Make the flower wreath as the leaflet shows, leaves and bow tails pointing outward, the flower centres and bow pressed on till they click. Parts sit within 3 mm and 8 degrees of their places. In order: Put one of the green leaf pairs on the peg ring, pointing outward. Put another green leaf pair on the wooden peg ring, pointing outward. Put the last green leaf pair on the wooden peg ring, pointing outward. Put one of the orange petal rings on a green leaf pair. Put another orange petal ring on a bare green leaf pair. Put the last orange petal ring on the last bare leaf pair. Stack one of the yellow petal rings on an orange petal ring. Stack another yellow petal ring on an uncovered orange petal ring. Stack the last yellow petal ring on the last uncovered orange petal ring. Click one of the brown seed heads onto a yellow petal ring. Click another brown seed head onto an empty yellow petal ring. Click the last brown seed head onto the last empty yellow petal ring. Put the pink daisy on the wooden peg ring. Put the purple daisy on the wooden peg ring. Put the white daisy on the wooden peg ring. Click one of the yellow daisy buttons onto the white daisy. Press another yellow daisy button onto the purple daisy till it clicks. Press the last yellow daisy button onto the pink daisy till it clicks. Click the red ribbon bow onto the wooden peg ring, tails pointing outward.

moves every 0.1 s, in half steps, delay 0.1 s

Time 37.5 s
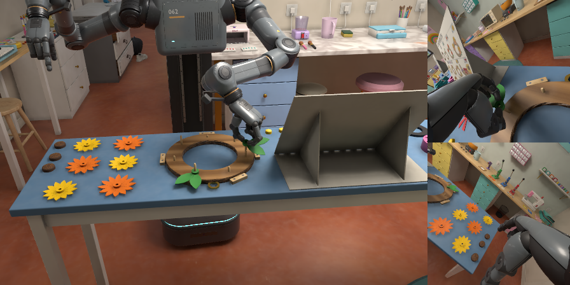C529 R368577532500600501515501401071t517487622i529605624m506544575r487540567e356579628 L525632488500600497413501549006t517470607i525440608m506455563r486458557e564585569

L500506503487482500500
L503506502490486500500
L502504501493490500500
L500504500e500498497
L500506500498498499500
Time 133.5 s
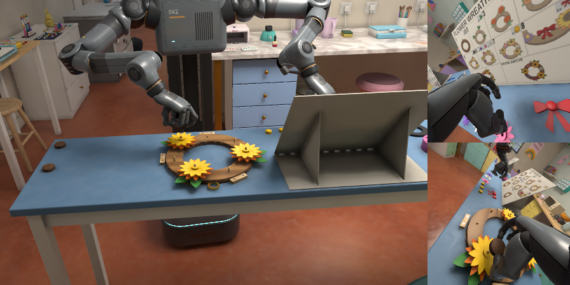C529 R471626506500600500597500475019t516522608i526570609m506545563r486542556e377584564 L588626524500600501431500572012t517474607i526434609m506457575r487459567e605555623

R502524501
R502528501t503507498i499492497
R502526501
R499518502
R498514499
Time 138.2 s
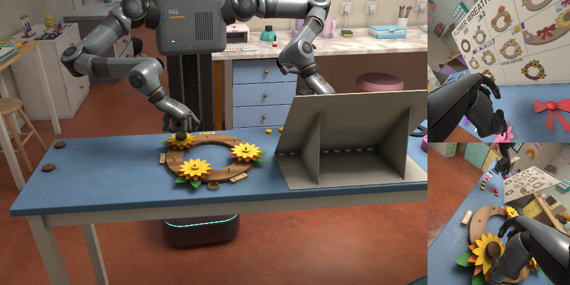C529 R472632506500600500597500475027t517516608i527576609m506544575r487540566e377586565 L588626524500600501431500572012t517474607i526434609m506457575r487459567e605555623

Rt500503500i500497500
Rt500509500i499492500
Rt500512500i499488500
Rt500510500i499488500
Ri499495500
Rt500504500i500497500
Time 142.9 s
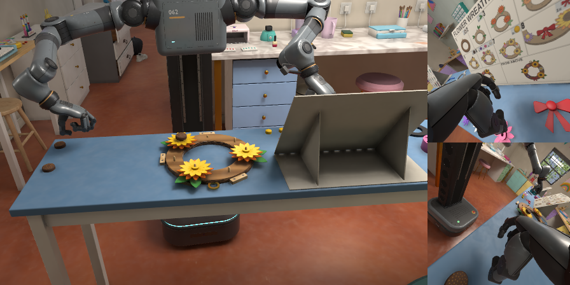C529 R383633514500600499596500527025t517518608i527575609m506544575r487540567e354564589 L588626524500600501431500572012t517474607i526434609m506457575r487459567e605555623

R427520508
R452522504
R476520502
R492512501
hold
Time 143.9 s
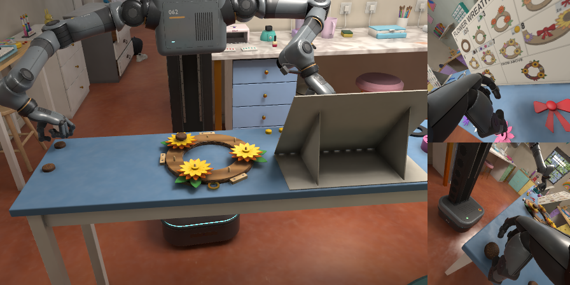C529 R366640516500600500596500527025t517518608i527575609m506544575r487540567e355568588 L588626524500600501431500572012t517474607i526434609m506457575r487459567e605555623

R502522501
R500520500
R500514500
R500508500
hold
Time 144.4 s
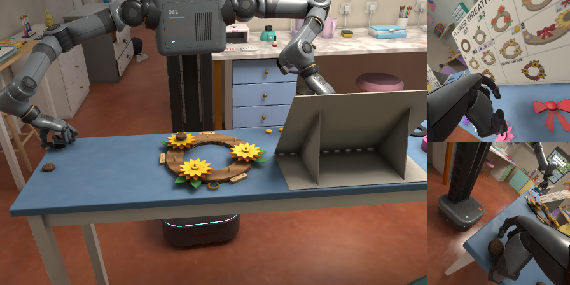C529 R366646516500600500596500527025t517518608i527575609m506544575r487540567e356571588 L588626524500600501431500572012t517474607i526434609m506457575r487459567e605555623

hold
Rt500503500i500497500
Rt500505500i499495500
hold
Ri499495500
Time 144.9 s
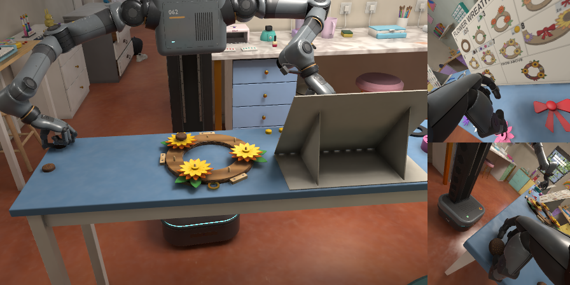C529 R366646516500600500596500527020t517521608i526572609m506544575r487540567e356571588 L588626524500600501431500572012t517474607i526434609m506457575r487459567e605555623

Rt500499499i500498499
Rt501502499i500496498m500500497r500500498
Rt501506498i500494497r500500497
Rt501507498m500500497r500500497
Rt501508498i500493498m500500497r500500497
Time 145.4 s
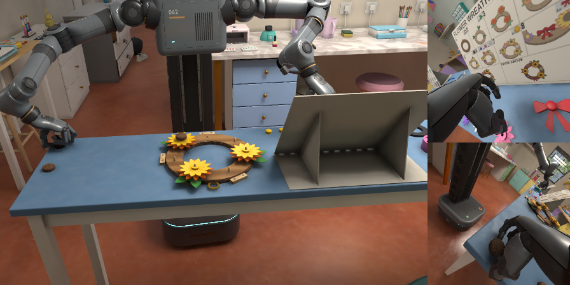C529 R366646516500600500596500527019t517521607i526569608m506544572r487540564e356571588 L588626524500600501431500572012t517474607i526434609m506457575r487459567e605555623

Rm500500497r500500497
Rm500500497r500500497
Ri499492498m500500497r500500497
hold
Rm500500497r500501498
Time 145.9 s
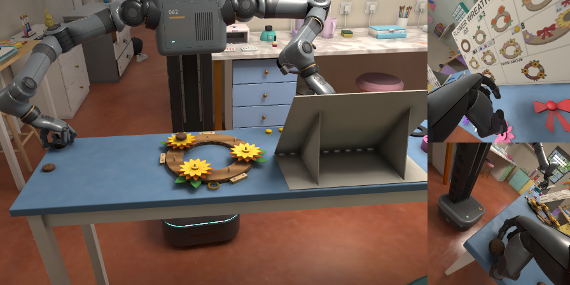C529 R366646516500600500596500527018t517523607i526569609m506544567r487540559e356571588 L588626524500600501431500572012t517474607i526434609m506457575r487459567e605555623

R500492500
R504482498m500500497r500501498
R522468491
R543460482e499482492
R567462470m500501499r500501499e504492481
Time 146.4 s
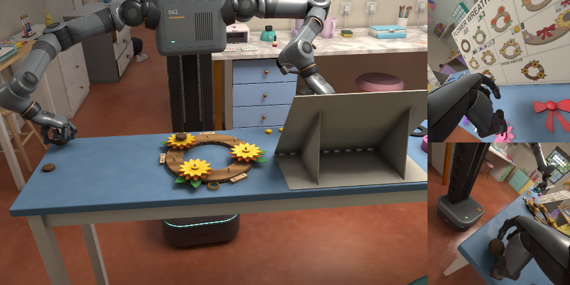C529 R371640514500600500596501527017t517523607i526569609m506544564r487541557e356568587 L588626524500600501431500572012t517474607i526434609m506457575r487459567e605555623

R584472461e512506474
R592480457e518516466
R594482458500502497500e520518463
R593484459500510497500
R594484458498520499500
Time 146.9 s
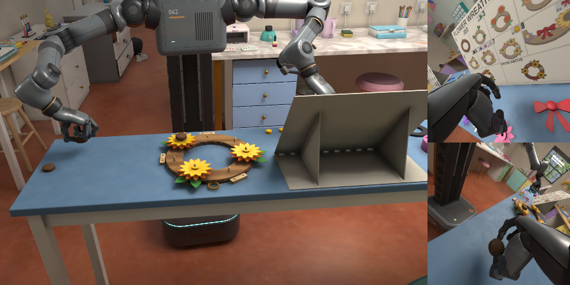C529 R396634503500600500597500524018t517523607i526569609m506545563r486542556e361572578 L588626524500600501431500572012t517474607i526434609m506457575r487459567e605555623

R594484458498526499500
R593486459498528499500
R593486459498530499500
R594484458498530499500
R592484457498530499500
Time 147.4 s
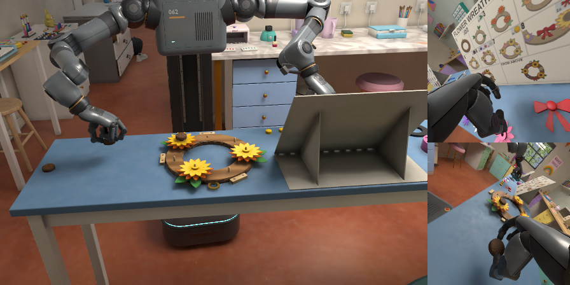C529 R421630491500600501600500498018t517523607i526569609m506545563r486542556e367577571 L588626524500600501431500572012t517474607i526434609m506457575r487459567e605555623

R594486458498532499500
R593486459498532499500e531506466
R590484460498530499500
R593484459497530500500
R594486458497528500500
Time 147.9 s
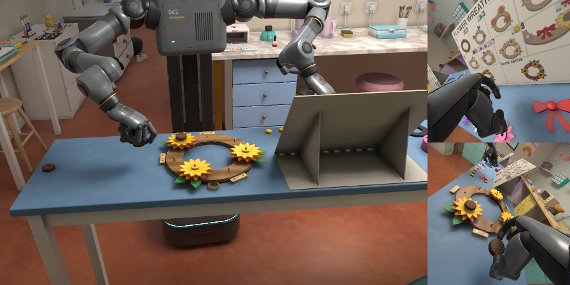C529 R445626481500600501596500472018t517523607i526569609m506545563r486542556e375579562 L588626524500600501431500572012t517474607i526434609m506457575r487459567e605555623

R594488458498518499500
R591488458498508499500
R591490458
R591492458
R582496461
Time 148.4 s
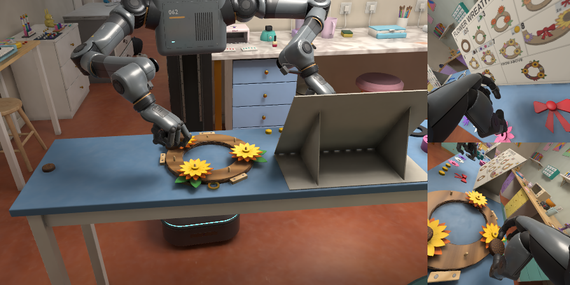C529 R473623468500600501592500461018t517523607i526569609m506545563r486542556e398579547 L588626524500600501431500572012t517474607i526434609m506457575r487459567e605555623

R567504467
R544510478
R521516488
R506510495
R500504500
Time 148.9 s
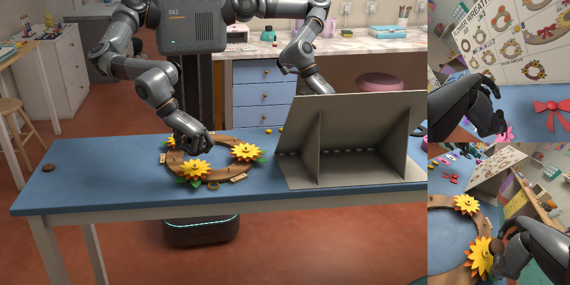C529 R484625463500600501592500461018t517523607i526569609m506545563r486542556e410579543 L588626524500600501431500572012t517474607i526434609m506457575r487459567e605555623

hold
hold
hold
hold
R500508500
R502518501
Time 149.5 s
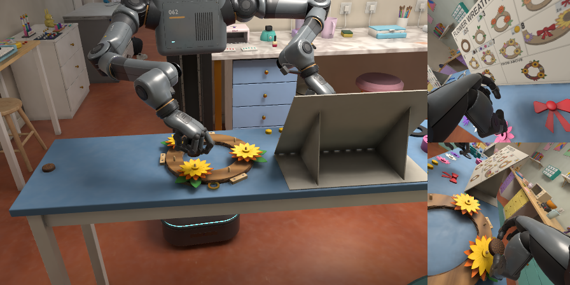C529 R484626463500600500592500461018t517523607i526569609m506545563r486542556e410579543 L588626524500600501431500572012t517474607i526434609m506457575r487459567e605555623

R502528501
R502532501
R502526501
R500518500
R500514500
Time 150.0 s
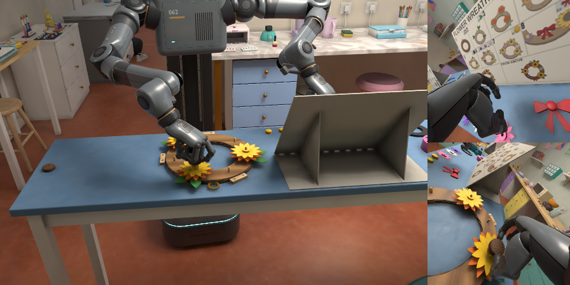C529 R485632463500600500592500461018t517523607i526569609m506545563r486542556e411581544 L588626524500600501431500572012t517474607i526434609m506457575r487459567e605555623

R500512500
R500512500
R500510500
R500506500
hold
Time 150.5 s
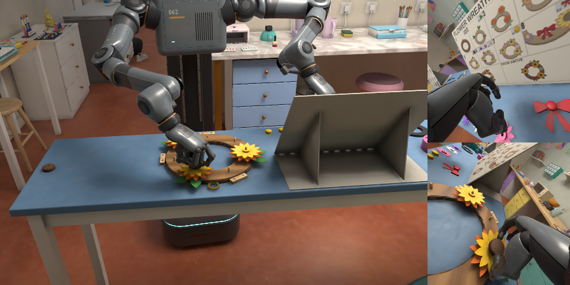C529 R485635463500600500592500461018t517523607i526569609m506545563r486542556e412582544 L588626524500600501431500572012t517474607i526434609m506457575r487459567e605555623

hold
R500506500t501511497i499488494m500500501r500500501
R500510500t502514496i499485493
R500514500
R500518500t502515496r500501500
R500520500m500500499
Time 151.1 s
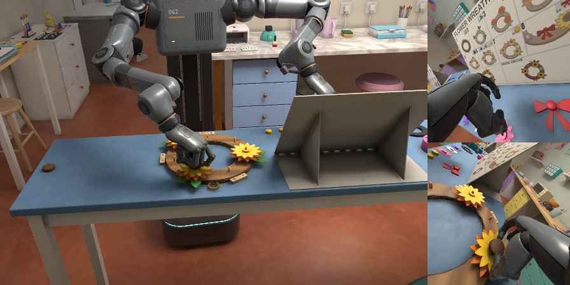C529 R485636464500600500592499461018t516523607i526569608m506545564r486543557e412583544 L588626524500600500431500572012t517474607i526434609m506457575r487459567e605555623

R500520500r500500499
hold
R498520499
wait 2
R498510499
R498502499t502511497i499489495
Rt501504499i500496499e496492499
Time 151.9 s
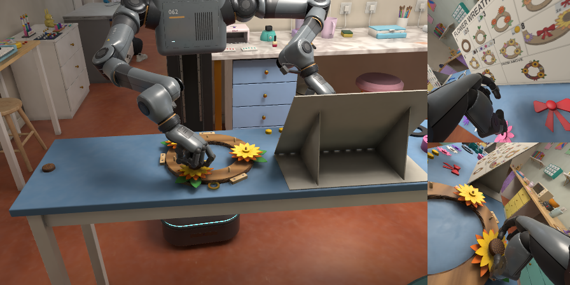C529 R485636464500600500592500461018t516523607i526569608m506545563r486543556e412583544 L588626524500600501431500572012t517474607i526434609m506457575r487459567e605555623

R500502500t500499500i500501500
Rt500498500
Rt500497500i500502500
Rt500497500i500502500
Rt500495500i500505500m500500502r500499502
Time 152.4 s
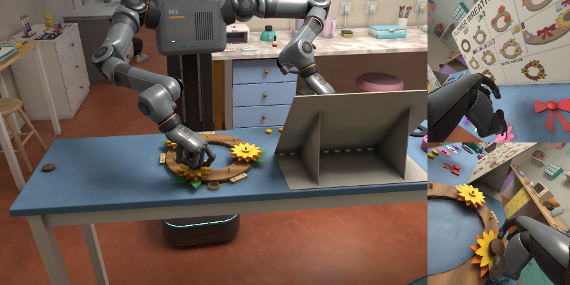C529 R485636463500600500592500461021t516520607i526571609m506545563r486543556e412582544 L588626524500600501431500572012t517474607i526434609m506457575r487459567e605555623

Rt501495500m500500506r500499505
Rt501498500m500498507r500498506
Rm500499507r500498506
R500498500m500500506r500499505
R500490500r500500504
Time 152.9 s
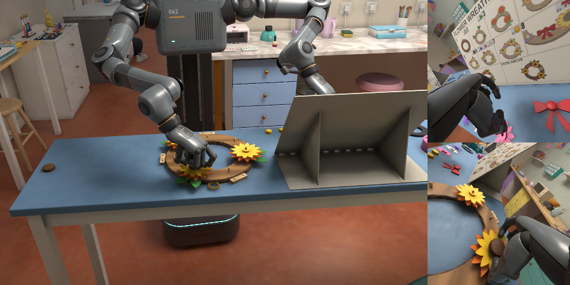C529 R485636464500600500592500461027t517516607i527576609m506543572r487540564e412582544 L588626524500600501431500572012t517474607i526434609m506457575r487459567e605555623

R496480499
R475472504500502500500
R451468509500506500500
R426478512500506500500
R408490513500506500500
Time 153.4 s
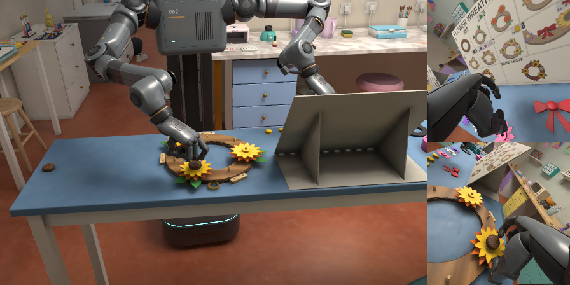C529 R477630464500600500591500459027t517516607i527576609m506544574r487540566e406581545 L588626524500600501431500572012t517474607i526434609m506457575r487459567e605555623

R399500515500508500500t501503500i500497500
R401502516503508500500t501500500i500500501
R401504516503508500500t500501500
R402506514500508500500i500501500
R402506514500506500500
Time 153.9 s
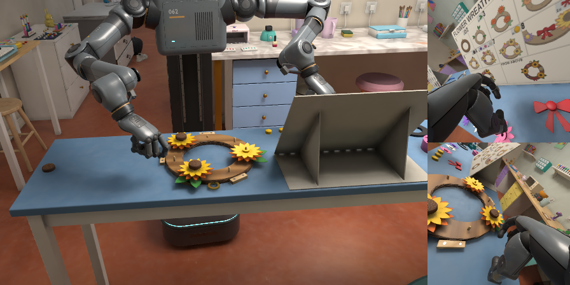C529 R447630469500600499587500451025t517518607i527575609m506544574r487540566e383581557 L588626524500600501431500572012t517474607i526434609m506457575r487459567e605555623

R399504515502506501500e447484538
R399506515502508501500e448480539
R401506516500508500500
R401506516501508498500
R401504516503508500500
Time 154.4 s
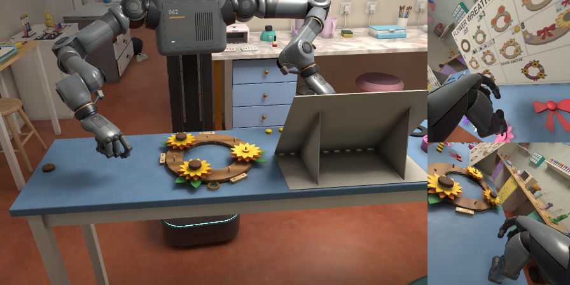C529 R422631473500600499584499446025t517518607i527575609m506544574r487540566e371578566 L588626524500600501431500572012t517474607i526434609m506457575r487459567e605555623

R399506515502508501500
R399506515502508501500
R399506515500508500500
R399506515500508500500
R399508515502508501500
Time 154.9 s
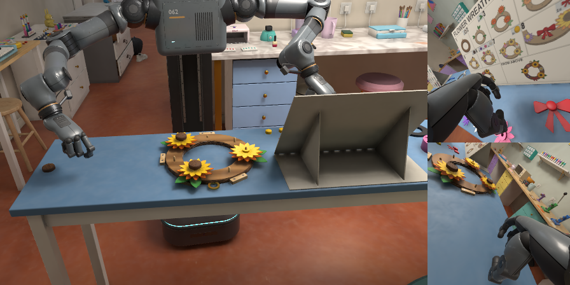C529 R394633477500600500580499440025t517518607i527575609m506544574r487540566e363574576 L588626524500600501431500572012t517474607i526434609m506457575r487459567e605555623

R402510514502508501500
R413514513499506502500
R428520513500506500500e494492508
R452520507e500498503
R476518502502502501500
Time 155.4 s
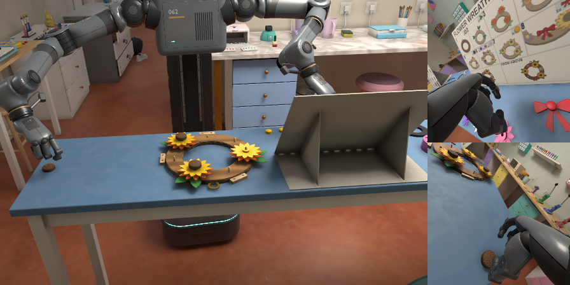C529 R370637480501600500576499435025t517518607i527575609m506544574r487540566e360573580 L588626524500600500431500572012t517474607i526434609m506457575r487459567e605555623

R492510501
hold
hold
R500508500
R501518498
